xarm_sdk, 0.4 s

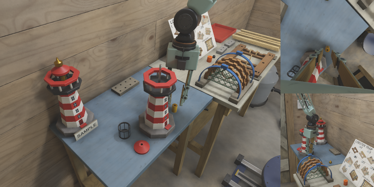R 707 461 76, -7 12 -99, -86 -51 0, 40. Camera 375 1061 664, 52 -57 -64, -74 -67 0
arm.set_servo_cartesian([707.4, 461.3, 76.4, -179.9, 7.8, -59.3])
arm.set_gripper_position(191)

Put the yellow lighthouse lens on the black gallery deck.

arm.set_servo_cartesian([707.4, 461.4, 46.8, -180.0, 7.7, -59.2])
